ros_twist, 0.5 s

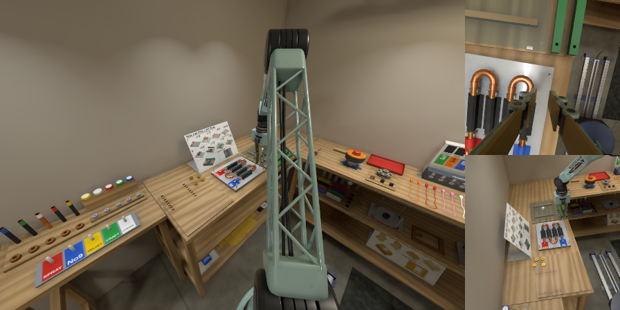R 570 -649 112, 0 2 -100, -100 0 0, 27. Base. Camera 43 147 759, 60 -60 -53, -71 -71 0

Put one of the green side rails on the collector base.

twist: {linear: {x: -0.026, y: -0.074, z: -0.001}, angular: {x: -0.01, y: 0.00, z: 0.01}}
gripper: {position: 0.027}
cmd_vel: {linear: {x: 0.000, y: 0.000}, angular: {z: 0.000}}
